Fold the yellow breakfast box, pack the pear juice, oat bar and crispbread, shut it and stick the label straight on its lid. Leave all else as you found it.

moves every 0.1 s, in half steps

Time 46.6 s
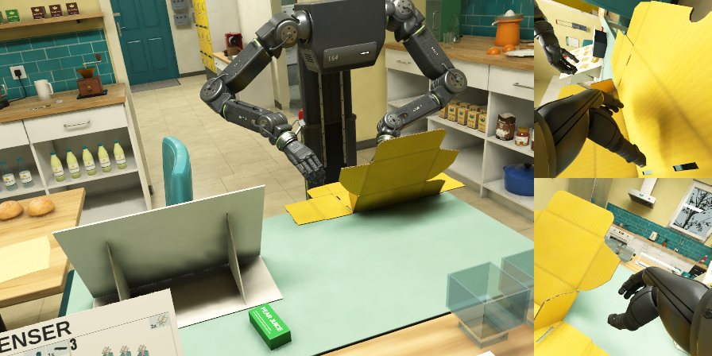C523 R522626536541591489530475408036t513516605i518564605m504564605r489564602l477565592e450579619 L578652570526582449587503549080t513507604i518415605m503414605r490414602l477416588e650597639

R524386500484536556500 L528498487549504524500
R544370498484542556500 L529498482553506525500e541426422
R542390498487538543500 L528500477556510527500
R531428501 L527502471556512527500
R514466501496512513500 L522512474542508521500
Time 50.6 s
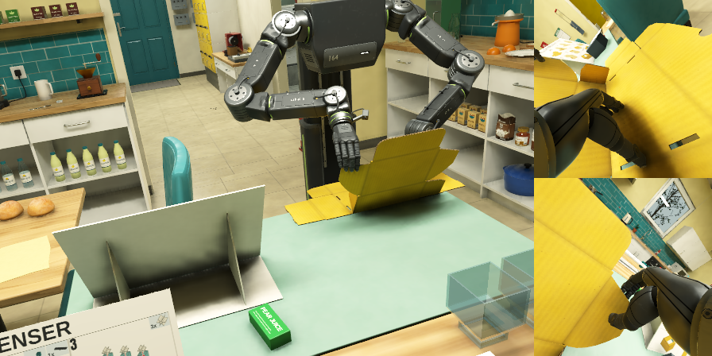C523 R545616524501597474502474404033t513517604i518562605m504562605r489562602l477564592e472579585 L584659565503599489590502543079t512507604i518416606m503415605r490414602l477416588e655580618

R496484545t502525492i500487497m500494499r500497500l500496500e475408450 Li500497497
R494486544t504538481i499478492m500490496l500496500e483354418
R485492541t505536478i499477491m500487496r500498500e498332411 Li500500501m499498502
R477494543t503519489i500485494r500495500l500495500e514330420 Lt502493502
R475494539t499488506i501502501m500503502r500497500l500497500e531344433 Li500502502
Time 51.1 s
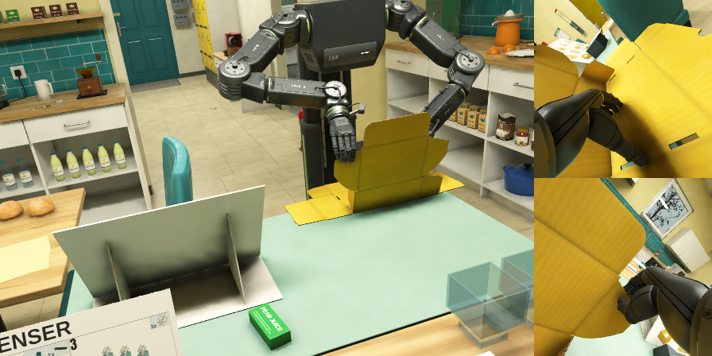C523 R544614533502596473503473404000t514543597i516551603m504553603r489557602l477559592e470556572 L584659565503599489590502543081t512507604i518413604m503415605r490414602l477416588e655580618

R477496529t501503500i501492498m500498500r500496500l500496500e529388456 Lt502493501i500502501
Rt502517489i499483493m500493498
R488500502502502502500t504527481i499482492m500491497
Rt504527481i499481492m500491497r500498500l500498500
Rt504525482i500480491r500496500l500496500 Lm500500501
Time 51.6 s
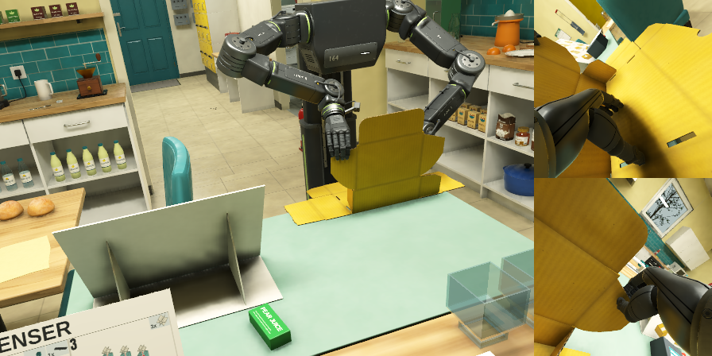C523 R541614537501596474502474404000t515542598i516551604m503551603r489553602l477554592e473542567 L584659565502599489590503543079t512505604i517414605m503412605r490414602l477416588e656580618

Rt504525482i501478490m501490496r500495500l500496500 Lm500501501
Rt504525481i500477489m501489496r501493497l500496500 Lt504496502m500502501
Rt504526480r501493497
Lt504497501i500501501m500503501
Ri500477489r500496499l500499500
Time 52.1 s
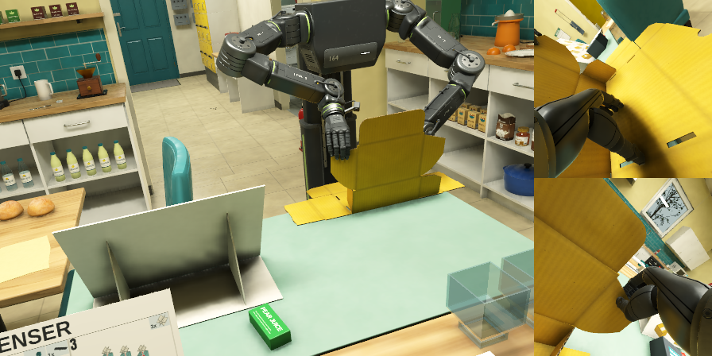C523 R541614537501597474502474403000t516542599i517550604m504550604r490549602l477549592e473542567 L584659565503599489590502543079t512505605i517414605m503413605r490414602l477416588e655580618

R495500497500498500500 Lm500503501
R495502495500484500500t503527479 Lt505498501m500504501
R492502491500468500500
R492502489500454500500e447492534 Lm500504501
R490502490500448500500e440494541 Lt505498501m500504501
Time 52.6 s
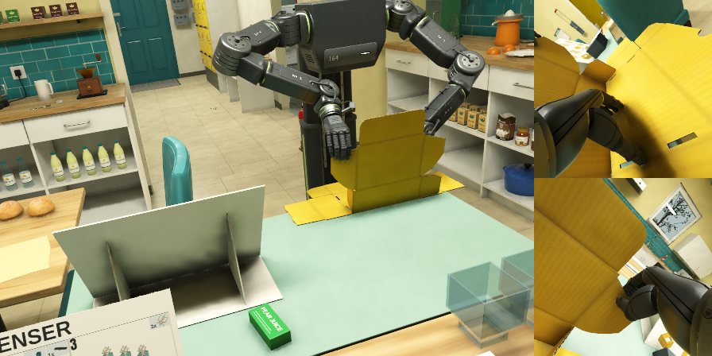C523 R541614536504597474515474405000t516543599i517551605m504550604r489548602l477548592e469541569 L584659565503599489590502543079t512505605i517415606m503413605r490414602l477416588e655580618

R492502489500446500500i499476488e443498543
R494502487500446500500e445504544 Lt505498501i501501500m500505502
R494502487500446500500e454500539 Lt505498501
R496502487500446500500e463492531 Lt505498501
R498502488498444500500t501527478i499475487r500499500e475484521
